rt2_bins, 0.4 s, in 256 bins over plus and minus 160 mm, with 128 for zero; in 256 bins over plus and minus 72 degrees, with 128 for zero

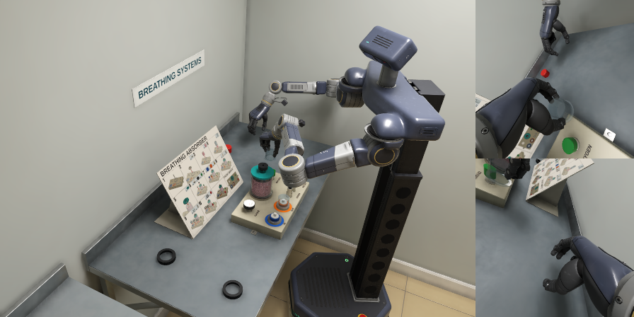R 459 -438 929, 0 0 -100, 77 64 0, 53, tips 15 13 124, 24 81 125, 6 81 125, -9 41 66, -22 40 59. L 410 -181 966, 0 0 -100, -53 85 0, 41, tips 15 -18 124, 23 -74 125, 6 -73 126, -10 -41 57, -21 -41 52. Base. Camera 562 1318 1928, 0 -83 -56, -100 -2 3

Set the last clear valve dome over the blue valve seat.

0 128 128 128 128 128 128 112 128 128 128 128 128 128 128 128 128 128 128 128 128 128 128 91 195 129 128 128 125 186 128 128 128 128 128 128 128 128 128 128 127 127 128 128 128 128 128 128
